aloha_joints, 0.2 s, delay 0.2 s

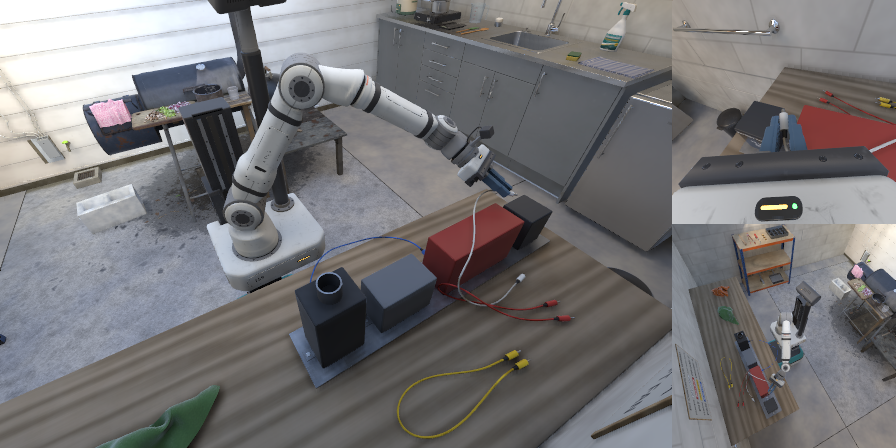R joints -64 26 94 99 -32 -78, 476 580 1092, 78 39 -49, 43 -90 -4, 12. Torso joints 441. Base. Camera 817 -99 1596, -64 34 -69, 50 86 -4
[-1.114, 0.453, 1.637, 1.731, -0.564, -1.353, 0.11, 0.441, 0.000, 0.000, 0.000]

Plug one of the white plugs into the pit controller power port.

[-1.281, 0.550, 1.650, 1.929, -0.916, -1.174, 0.00, 0.441, 0.000, 0.000, 0.000]
